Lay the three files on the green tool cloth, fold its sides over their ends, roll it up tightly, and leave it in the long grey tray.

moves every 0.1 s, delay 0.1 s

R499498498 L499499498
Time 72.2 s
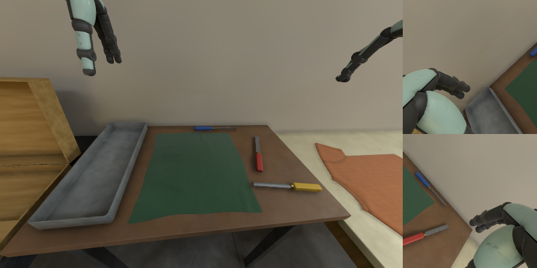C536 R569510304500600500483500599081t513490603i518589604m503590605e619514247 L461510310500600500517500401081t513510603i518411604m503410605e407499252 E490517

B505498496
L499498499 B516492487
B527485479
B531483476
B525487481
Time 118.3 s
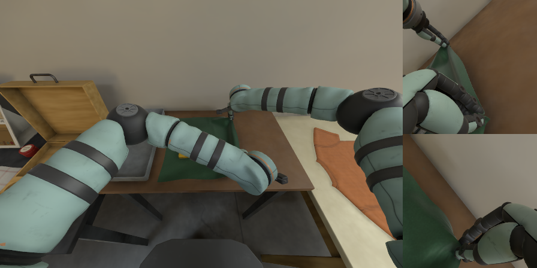C549 R535609374514599501501499600000t515537605i518547605m504539606e580541301 L534609308514599503501503400000t513465603i518455605m504457604e458551303 E500539

R483494501500500484500 L483495498500500484500t501490496
R482496500500500484500 L482497498500500484500m500502499
R481500500501500484500 L482500497500500484500
R482504500501500485500 L483505498500500485500e460529493
R483508499500500486500 L484510498500500487500e462538488
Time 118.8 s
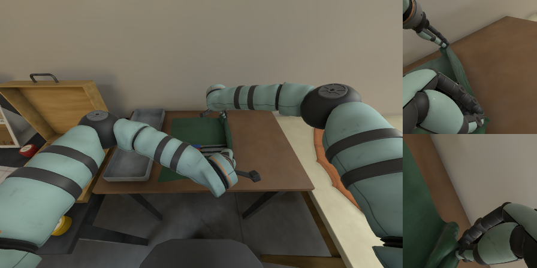C549 R526608375545589501500499600000t515536605i518547605m504539606e557543305 L526608308545589503502502400000t513465603i518455605m503457604e434563303 E500539

R486512499500500488500 L486513498500500489500e467539484
R489514499501500490500 L488514499500500491500e472536483
R492511499501500493500 L492511499500500493500e479527485
R495507498500500496500t500515494 L496507498500500495500e487518489
Rt499508497i499496498m500500499 L499503498t500496498i499504498m500498500e494508494
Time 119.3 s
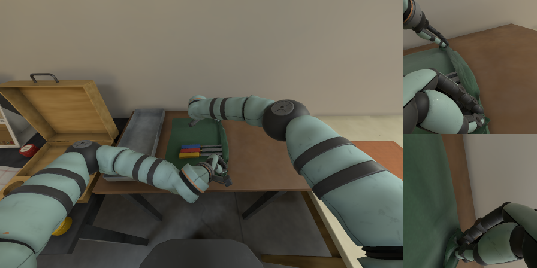C549 R520614375561579500501499600000t515536605i518547605m504539606e543551303 L520614308561579503503501400000t513465603i518455605m503457604e421579295 E500539

Rt498495499i500505500m499511501 Lt500506501i500494500m500491501e498502498
R501499499t498485500i500511500m500520502 Lt499513501i500488500m500488501
Rt498483499i500511500m500517500 Lt500515501i500487500m500486501
Rt499487500m500511499 Lt500510501m500488501
Rt500494499i500503500 Li500497500m500490500
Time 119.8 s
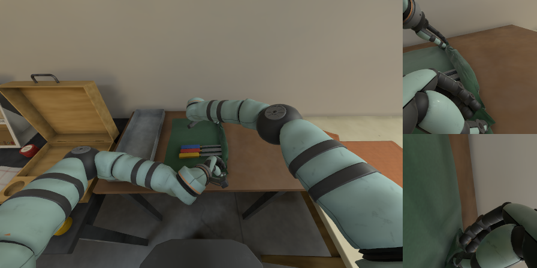C549 R520615376562579500501499600017t513526605i518555605m503555607e542552303 L519615308562579503503502400017t513475604i518445605m503447604e420580295 E500539

Rt500498500m500501499 Lm500493500
Lm500496501
hold
Lm500500501
Lm500501501
Lm500502501
hold
Lm500502500
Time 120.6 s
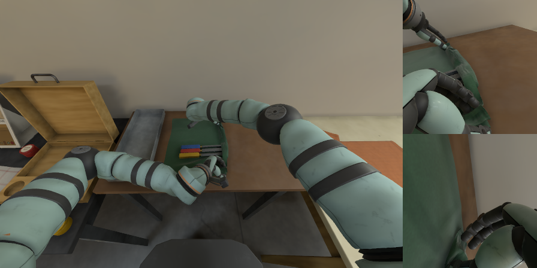C549 R520615376562579500501499600026t513520604i518558605m503558605e543552303 L519615308562579503503502400027t513480605i518442605m504439606e420580295 E500539

R502498499 Lm500502500
Lm500502500
Lm500502500
hold
Lm499502500
hold
L498499499t500502500i500497501m499498500
L495498499
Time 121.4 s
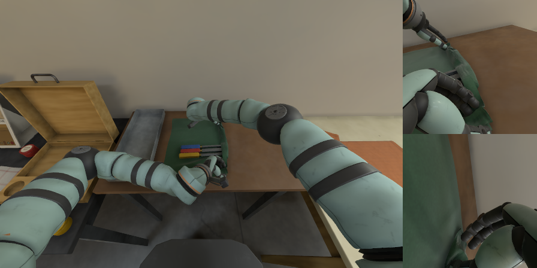C549 R520615376561579500501499600026t513520604i518558605m503558605e543552303 L519615308562579503503502400025t513480605i518442605m503442605e420580295 E500539

R499498499t500498500i500502500m500503500 L492495499500500503500i500498500m500496500
R496497498 L489490500500500507500
R492494498500500502500 L490484500500500510500m500499500
R489489498501500506500 L493480499500500514500
R490484498501500511500 L491479499499500517500e512468514
